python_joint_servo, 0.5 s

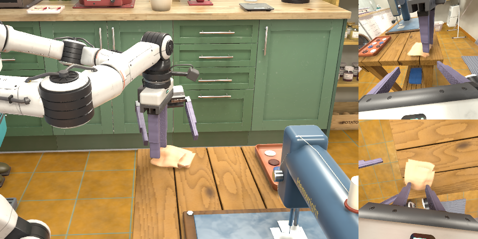R joints 89 26 -83 80 -92 96 -101, 529 -130 830, 0 0 -100, -42 -91 0, 50. L joints 67 25 -72 65 123 -56 -70, 577 -33 808, 3 -87 -50, -100 -3 -1, 128. Torso joints 239. Camera 389 -1086 1325, 18 90 -40, 98 -20 0
right.servo_j([1.547, 0.452, -1.454, 1.399, -1.614, 1.675, -1.764])
right.gripper.move(0.050)
left.servo_j([1.170, 0.438, -1.258, 1.131, 2.141, -0.973, -1.230])
left.gripper.move(0.128)
torso.move(0.239)

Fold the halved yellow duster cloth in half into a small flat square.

right.servo_j([1.541, 0.438, -1.459, 1.320, -1.625, 1.661, -1.829])
